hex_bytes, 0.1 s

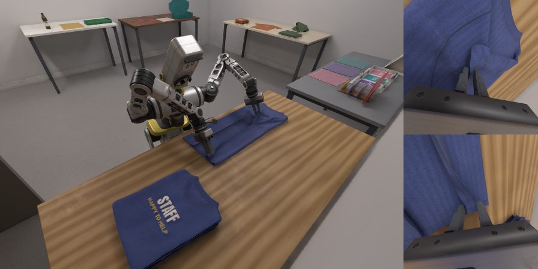R 55 703 680, 36 83 -41, 54 -55 -63, 28. L 378 692 1035, 41 90 -13, 87 -43 -26, 13. Base. Camera 1540, 1 65 76, 100 -2 0

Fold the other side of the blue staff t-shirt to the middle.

7FD7EA7EF8467F97FDB178037EA7F5847802801CAF800800800
